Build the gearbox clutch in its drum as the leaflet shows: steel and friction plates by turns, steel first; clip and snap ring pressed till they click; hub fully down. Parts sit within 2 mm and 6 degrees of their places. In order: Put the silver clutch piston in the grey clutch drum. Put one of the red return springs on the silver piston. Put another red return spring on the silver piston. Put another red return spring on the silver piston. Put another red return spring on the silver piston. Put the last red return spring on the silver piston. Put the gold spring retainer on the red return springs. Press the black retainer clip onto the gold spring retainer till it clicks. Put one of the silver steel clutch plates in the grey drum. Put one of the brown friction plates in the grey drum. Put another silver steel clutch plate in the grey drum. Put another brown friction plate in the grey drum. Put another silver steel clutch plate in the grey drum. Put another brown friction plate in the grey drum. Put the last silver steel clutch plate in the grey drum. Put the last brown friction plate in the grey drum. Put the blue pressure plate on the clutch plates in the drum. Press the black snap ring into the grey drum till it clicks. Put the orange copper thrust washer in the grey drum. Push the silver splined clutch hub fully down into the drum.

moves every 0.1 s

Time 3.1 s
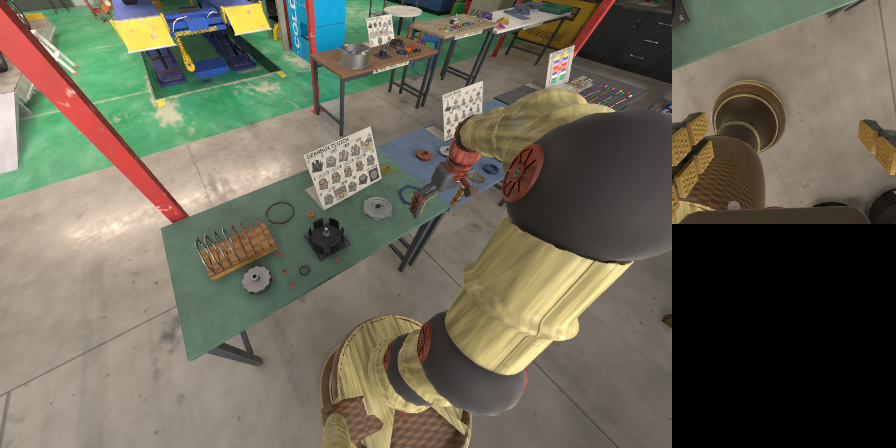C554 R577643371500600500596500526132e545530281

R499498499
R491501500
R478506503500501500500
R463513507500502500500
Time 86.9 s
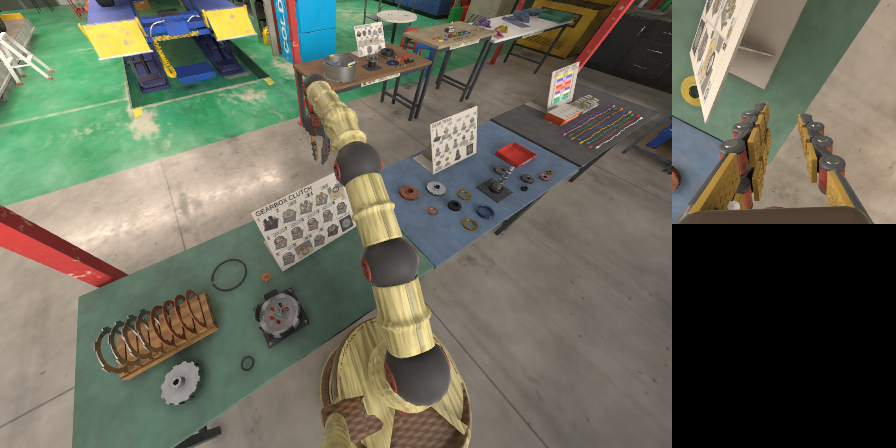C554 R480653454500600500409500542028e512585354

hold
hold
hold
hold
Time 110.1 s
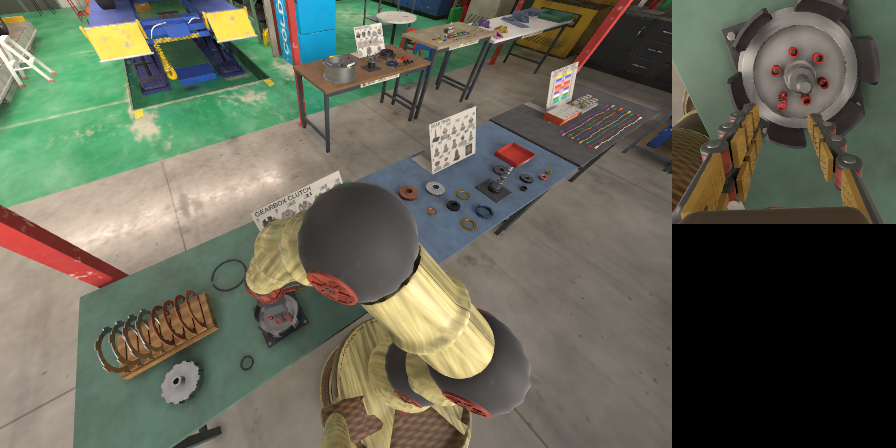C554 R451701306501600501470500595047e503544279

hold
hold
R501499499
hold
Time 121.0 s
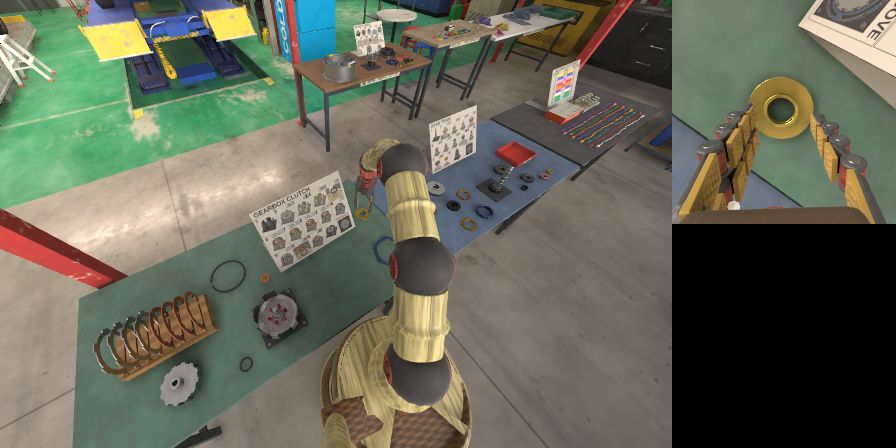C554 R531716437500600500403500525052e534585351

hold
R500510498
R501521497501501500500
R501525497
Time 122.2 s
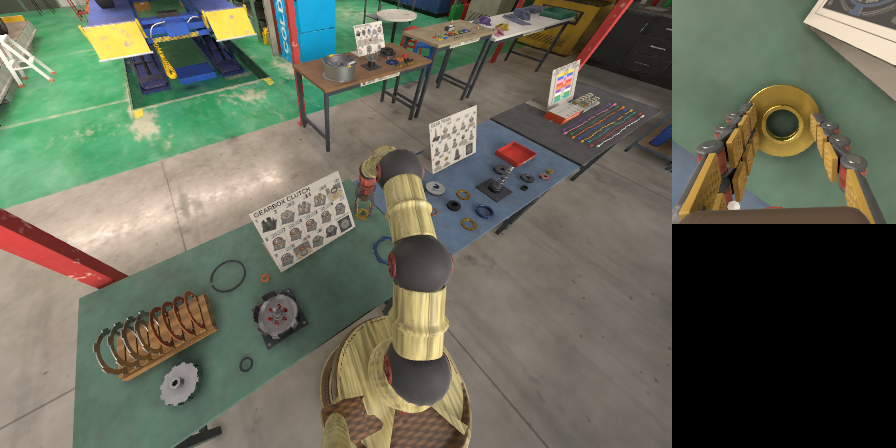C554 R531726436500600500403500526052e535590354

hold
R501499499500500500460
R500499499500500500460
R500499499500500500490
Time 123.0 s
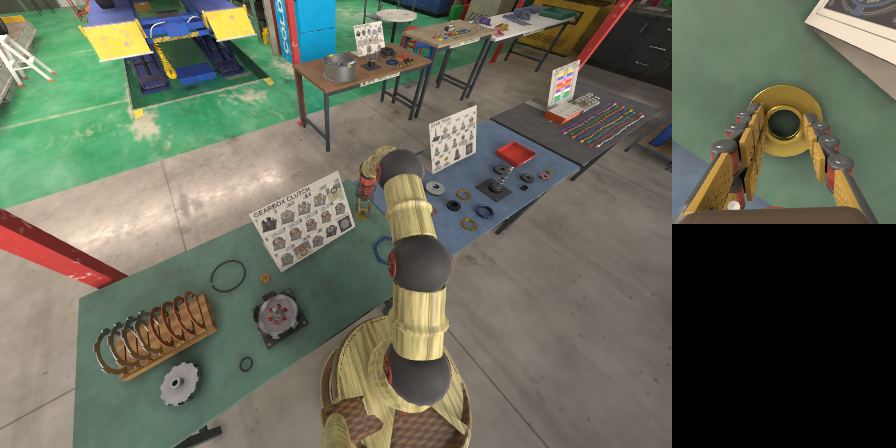C554 R531726436500600500403500526038e535590354

R500491499
R499476498
R498456495
R496443486
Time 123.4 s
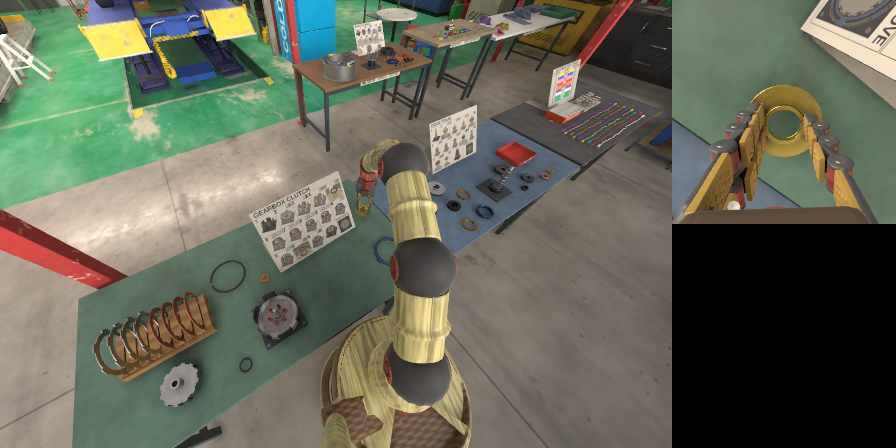C554 R531714434500600501403499526037e535584350

R492442474
R488450461
R484462451
R481475443
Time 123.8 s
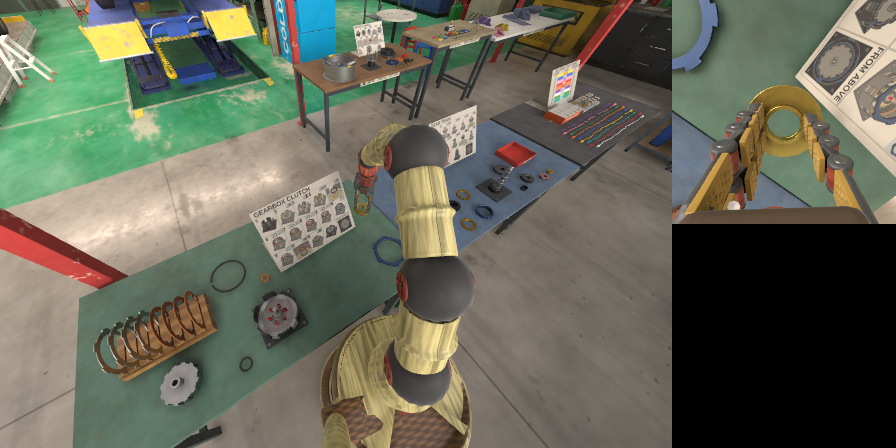C554 R526696418500600501403499526037e533565335

R480487439
R480494437
R480497437
R479498437499500500500
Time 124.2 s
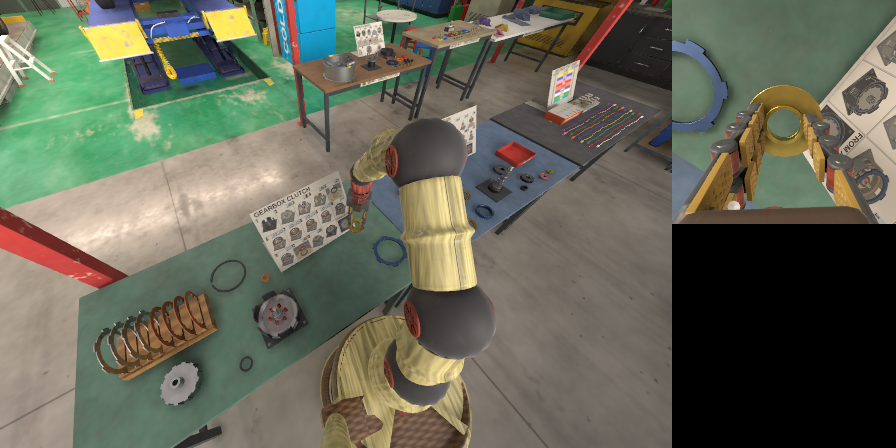C554 R517694392500600501403500526037e530552319

R477498438
R474498439
R471498441
R468499443
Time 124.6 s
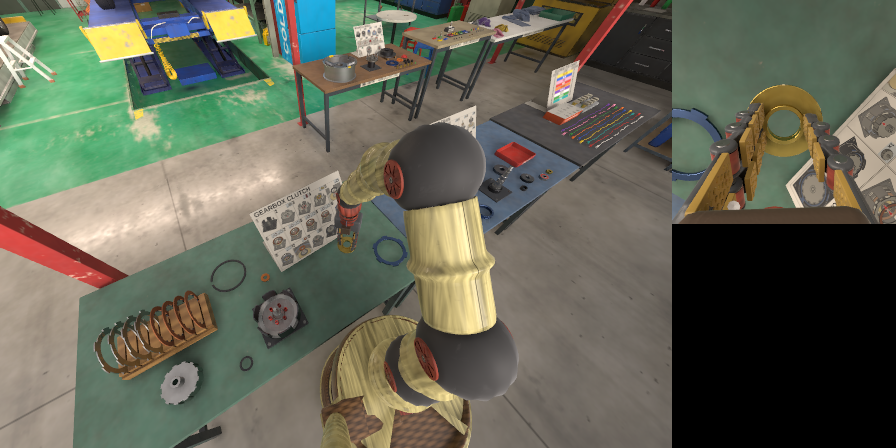C554 R506693368501600501403500526037e526545304

R465499445
R461498448
R458498450
R456499452
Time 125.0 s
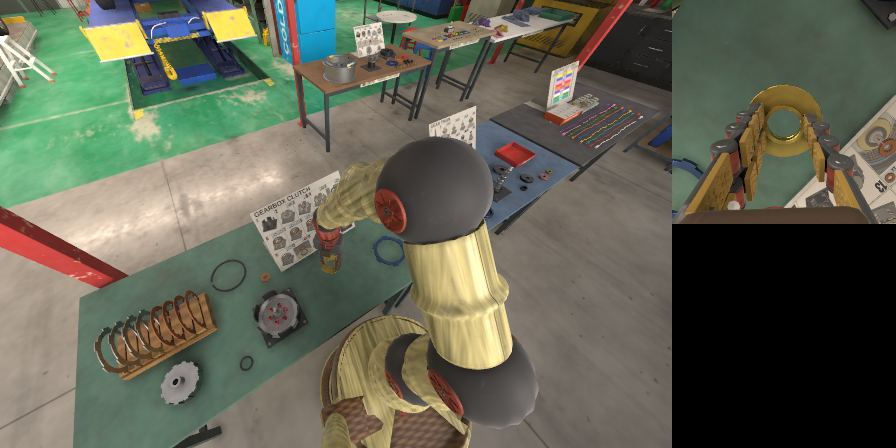C554 R489693347501600501403501526037e521542292

R453499455
R451499457
R449498459
R449499460
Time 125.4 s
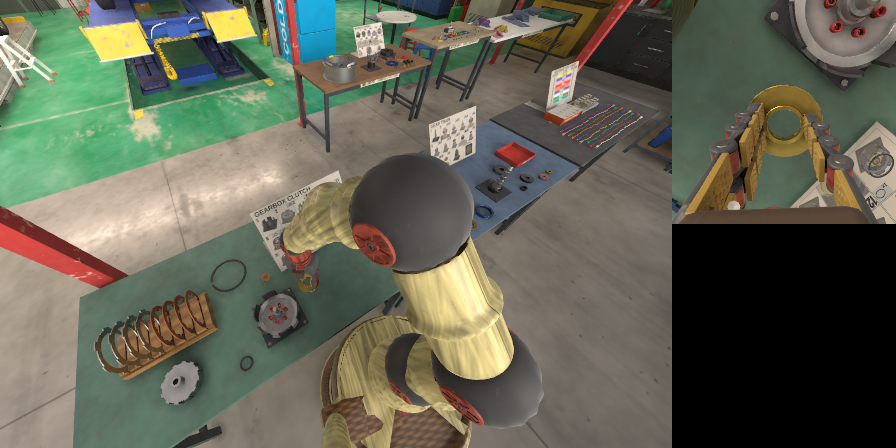C554 R468694329501600501403501526037e514541285

R448499460
R450502461
R453504463
R461508469
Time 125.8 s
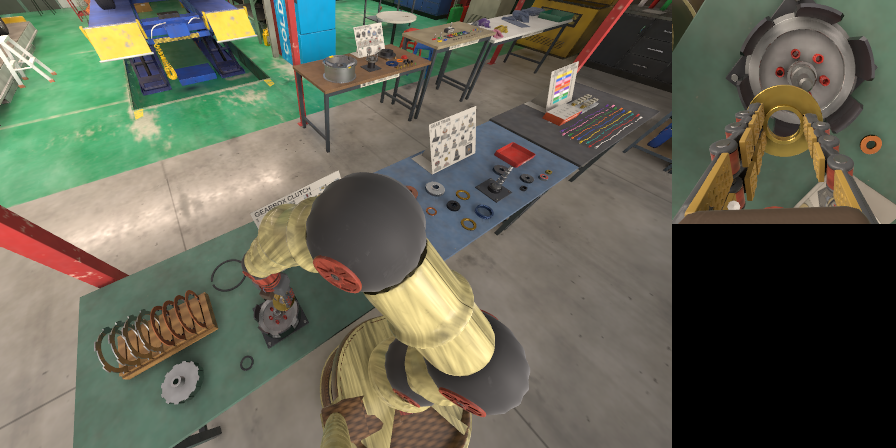C554 R447695314501600501403501526037e504543281

R472511477
R485510486499500501500
hold
R500499499
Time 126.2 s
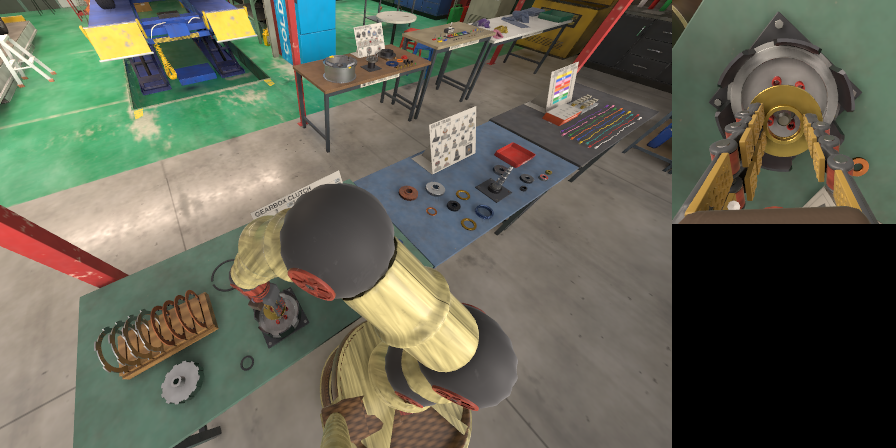C554 R442699309500600500403500526037e498546281

hold
hold
hold
hold
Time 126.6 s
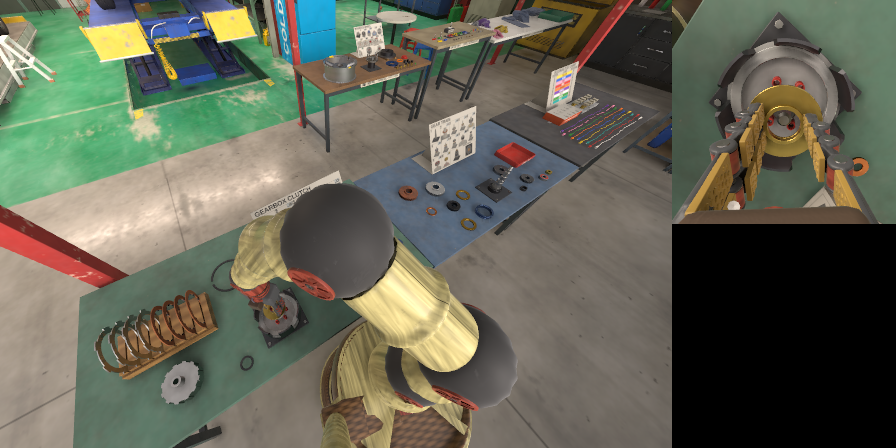C554 R441699309500600500403500526037e498546281

hold
hold
R502502499501500500500
R502508499
R502514499501500501500
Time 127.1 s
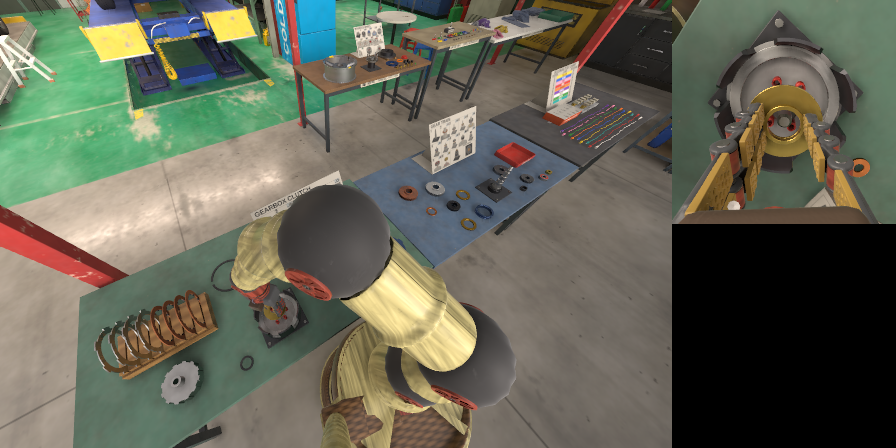C554 R441701309500600501403500526037e496547281

R502518499501500501500
R502521499
R501520499
R501516499
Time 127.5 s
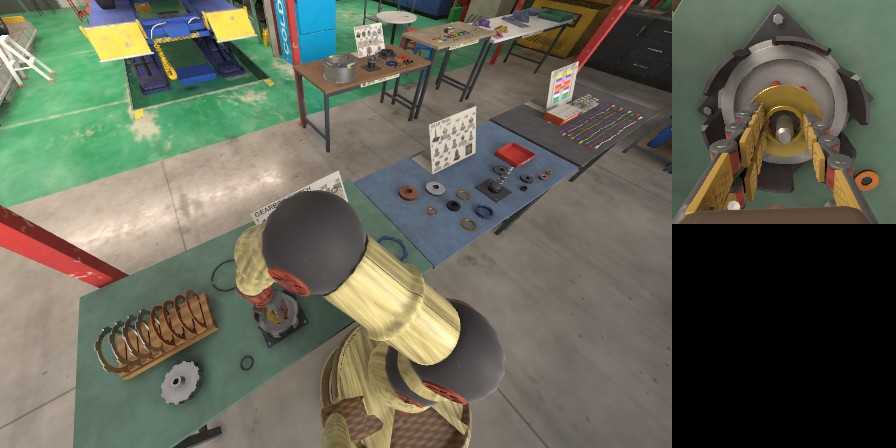C554 R442710309500600502403500526037e491552284

R502510499
R502504499
hold
hold
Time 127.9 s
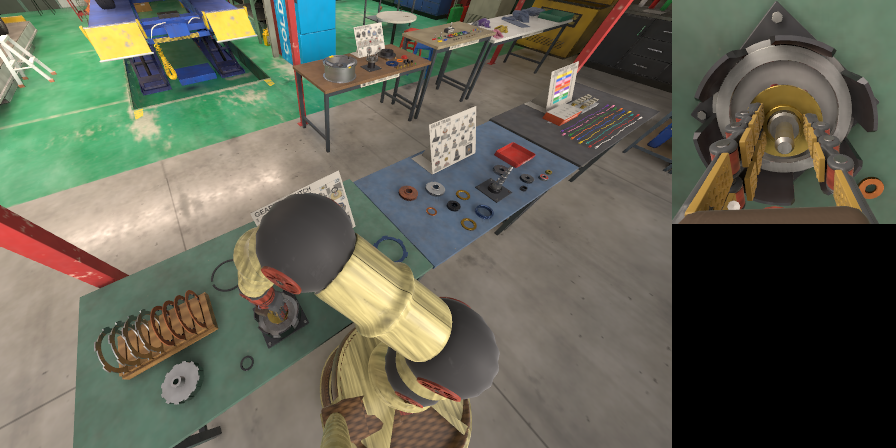C554 R442713309500600501403499526037e489554284

R501499499501500500520
hold
hold
hold
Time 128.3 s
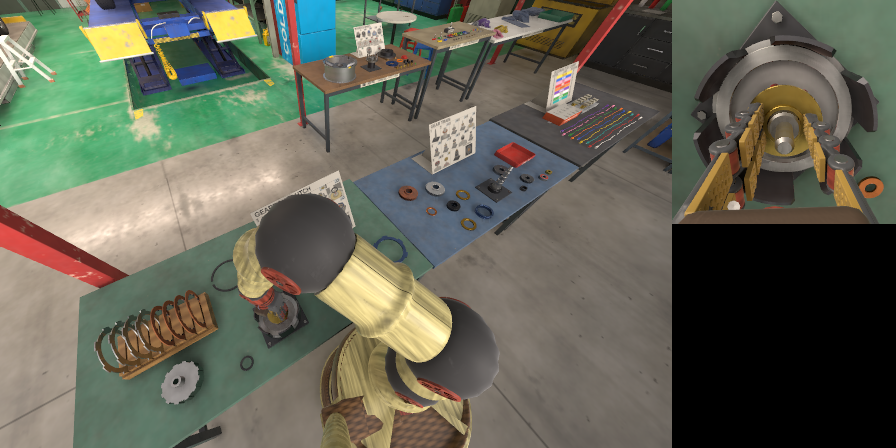C554 R441713309500600502403499526040e489554284

R502500499
hold
hold
hold
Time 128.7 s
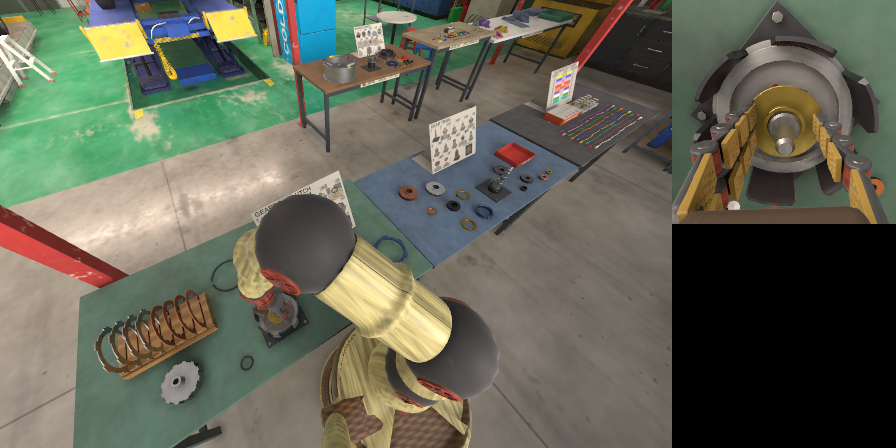C554 R442713309500600502403499526057e489554284

R501495500
R501490500
R501482500
R501476499
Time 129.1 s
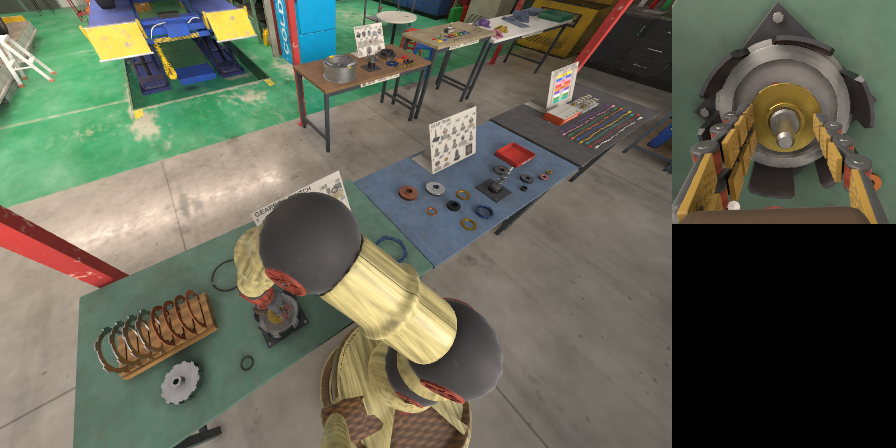C554 R442710309500600502403499526058e492552283

R499464499
R497450497
R485448490
R469462479
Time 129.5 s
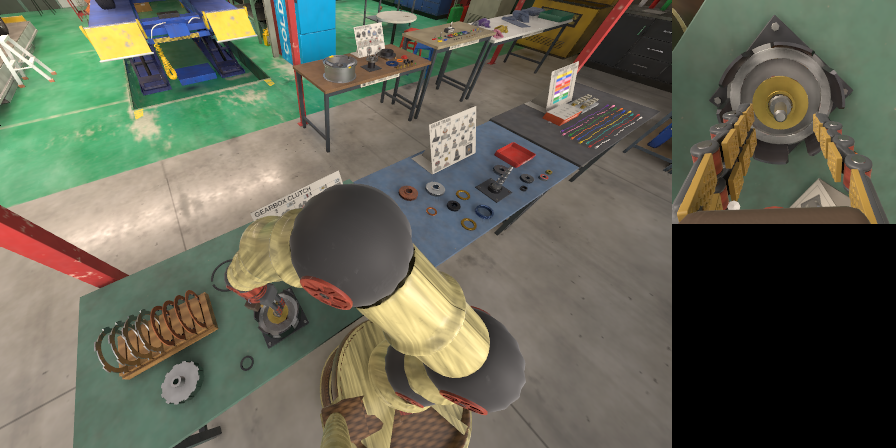C554 R439692307499600503403498526058e501543277

R458480467499500499500
R456493456
R464498447
R477499440
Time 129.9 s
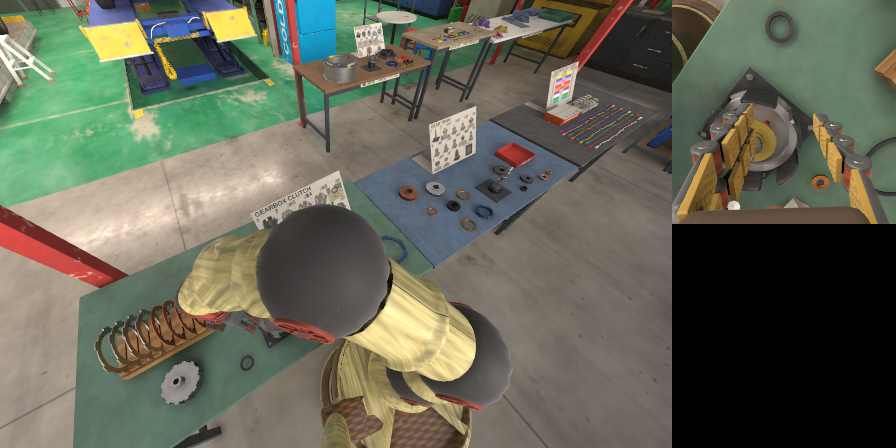C554 R422687290501600502403500526058e495544271

R490509444498499501500
R497529456
R500548472
R500556486
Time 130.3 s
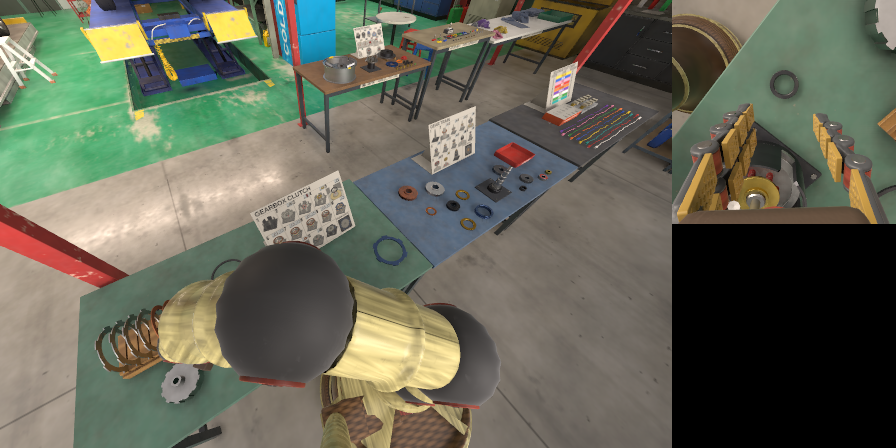C554 R418698272500600501403500525058e485550266

R500551494
R502540497
R503524498
hold
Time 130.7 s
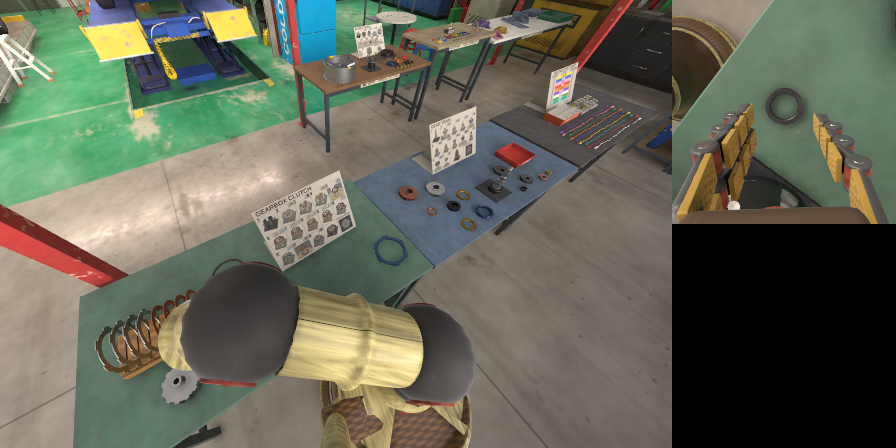C554 R419716270501600501403500525058e476559265

R502500499
hold
hold
R500499500
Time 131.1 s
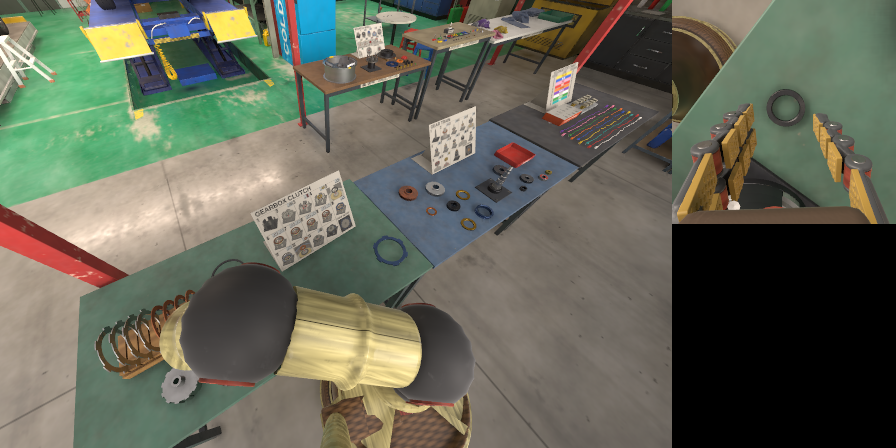C554 R419717270500600500403500525058e475559266

R500501500
R500511499
R499522498499501500500
R499524498
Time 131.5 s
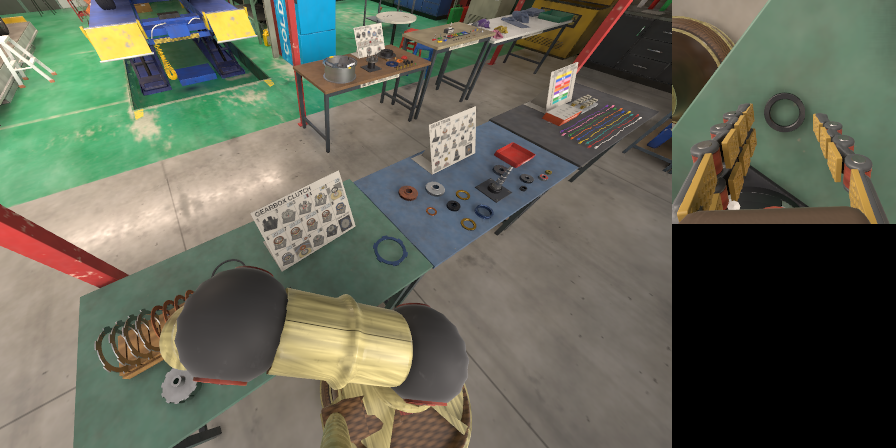C554 R418722270500600500403500525058e471563266

R500518499
R502509499
R502501499
hold
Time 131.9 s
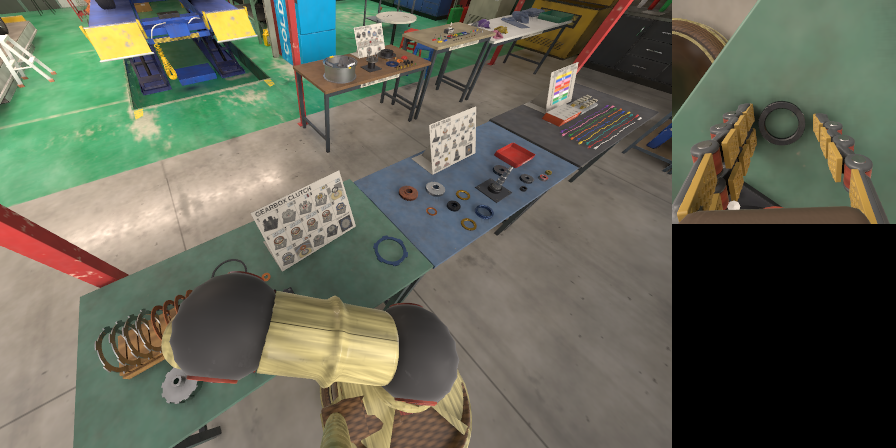C554 R418727270500600500403500526058e469566266

hold
R502500498500500500460
R502500498500500500490
R502500498500500500490
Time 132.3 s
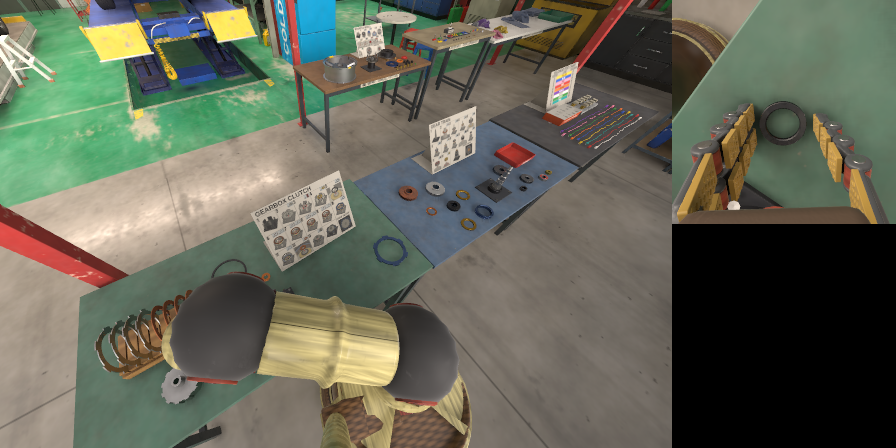C554 R418727270500600500403500526058e469566266

R502500498500500500490
hold
R502501499500500500490
R502501499500500500490
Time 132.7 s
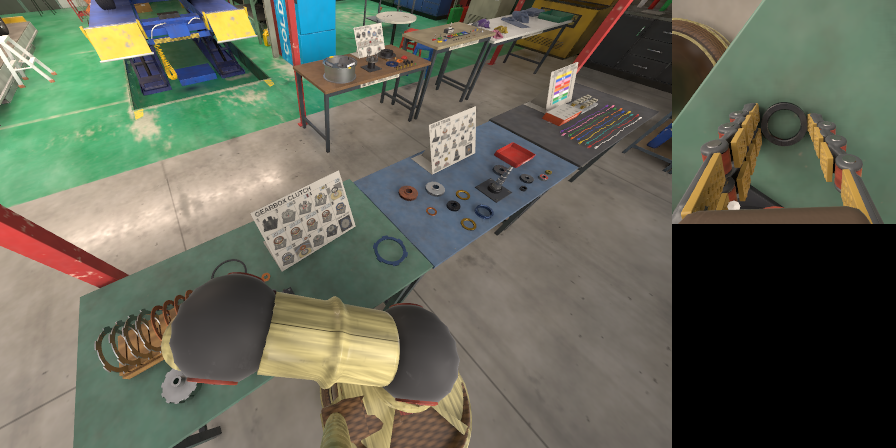C554 R418727270500600500403500526045e469566266

R502501499500500500490
R502501499500500500490
R501501499500500500490
hold
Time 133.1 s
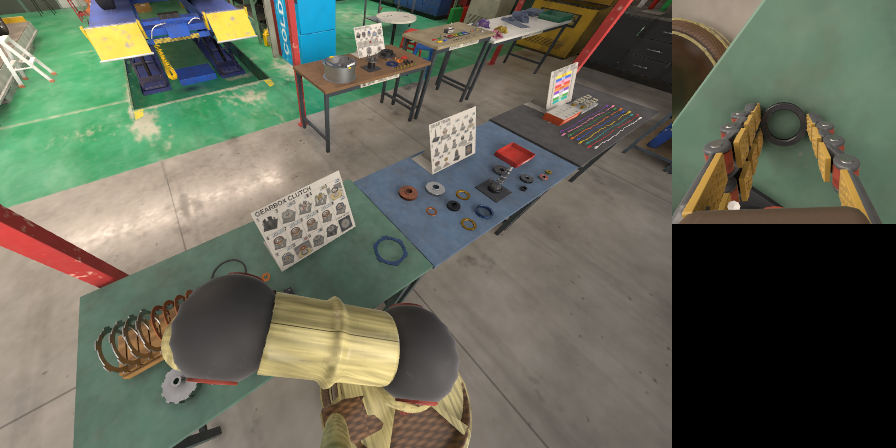C554 R418727270500600500403500526044e469566266

hold
R501495500
R502487500
R504467505
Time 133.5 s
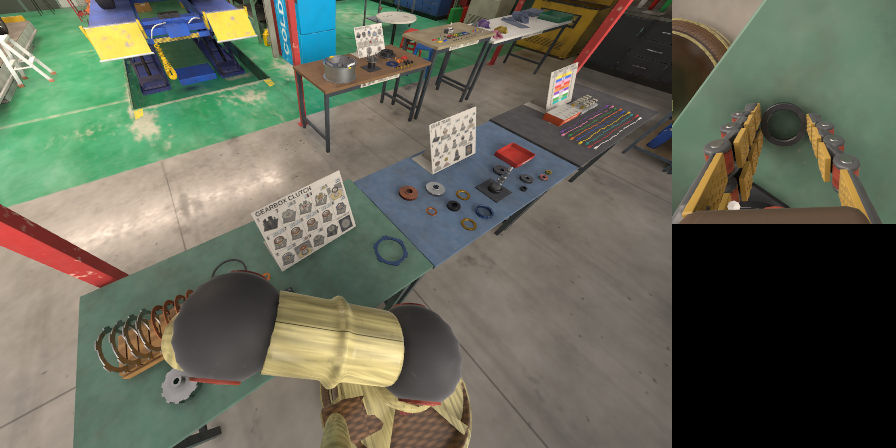C554 R419724270500600500403500525044e471564266

R510451512
R517447526
R525454539500500499500
R529465549
